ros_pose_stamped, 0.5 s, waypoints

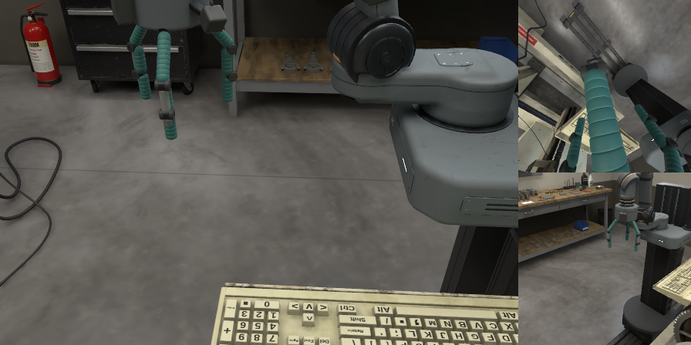R 488 94 213, 0 -1 -100, 0 -100 1, 128. Camera 325 730 573, 7 -80 -59, -100 -7 -1
pose: {position: {x: 0.4885, y: 0.0942, z: 0.2126}, orientation: {x: 1.000, y: -0.001, z: 0.002, w: 0.003}}
gripper: {position: 0.1280}

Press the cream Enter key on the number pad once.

pose: {position: {x: 0.4104, y: 0.2113, z: 0.0967}, orientation: {x: 1.000, y: 0.002, z: -0.002, w: 0.001}}
